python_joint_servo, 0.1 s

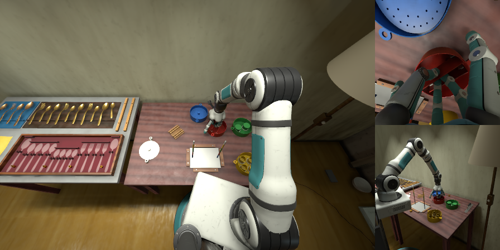R joints -22 44 100 1 36 120, 561 204 52, -1 0 -100, -16 -99 0, 2, tips 0 -5 146, 89 -29 145, 6 9 148, -6 9 147, -90 -29 145. Torso joints 654. Base. Camera 9 211 847, 51 17 -84, 32 -95 0
arm.servo_j([-0.382, 0.764, 1.750, 0.016, 0.636, 2.103])
arm.gripper.move(0.002)
arm.move_thumb(0.000, -0.005, 0.146)
arm.move_index(0.089, -0.029, 0.145)
arm.move_middle(0.006, 0.009, 0.148)
arm.move_ring(-0.006, 0.009, 0.147)
arm.move_little(-0.090, -0.029, 0.145)
torso.move(0.654)
base.move(0.000, 0.000, 0.000)

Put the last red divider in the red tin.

arm.servo_j([-0.383, 0.756, 1.755, 0.015, 0.638, 2.107])
arm.gripper.move(0.000)
arm.move_thumb(0.000, 0.003, 0.141)
arm.move_middle(0.000, 0.001, 0.142)
arm.move_ring(-0.001, 0.002, 0.143)
arm.move_little(-0.089, -0.029, 0.145)
